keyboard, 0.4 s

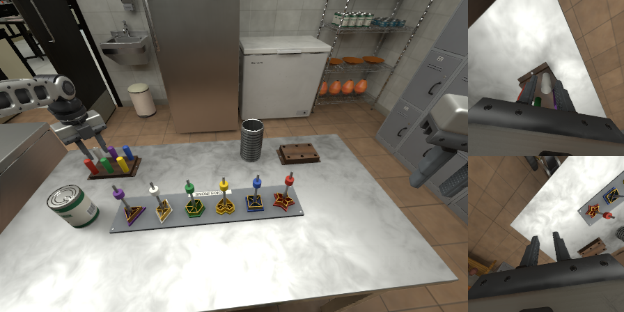R 300 221 179, 0 100 0, -90 0 44, 28. L -436 399 446, 0 100 -1, 64 0 77, 35. Base. Head 3 43. Camera 452, 0 68 73, 100 0 0

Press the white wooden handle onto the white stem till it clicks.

L> f1 x35
